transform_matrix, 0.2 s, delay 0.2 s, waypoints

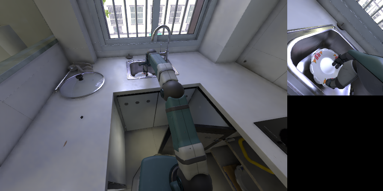R 769 235 781, -7 -2 -100, 95 29 -7, 46, tips 15 17 125, 24 77 125, 6 77 125. Base. Head 6 46. Camera 21 181 1272, 69 7 -72, 10 -100 0
matrix: -0.294 0.953 -0.067 0.769 0.956 0.294 -0.020 0.235 0.001 -0.070 -0.998 0.781; gripper: 0.046; thumb: 0.015 0.017 0.125; index: 0.024 0.077 0.125; middle: 0.006 0.077 0.125
base: 0.000 0.000 0.000
head: 0.099 0.800

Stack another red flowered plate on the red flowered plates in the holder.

matrix: -0.294 0.949 -0.109 0.764 0.956 0.292 -0.033 0.235 0.000 -0.114 -0.993 0.746; gripper: 0.045; thumb: 0.015 0.016 0.125
head: 0.097 0.800
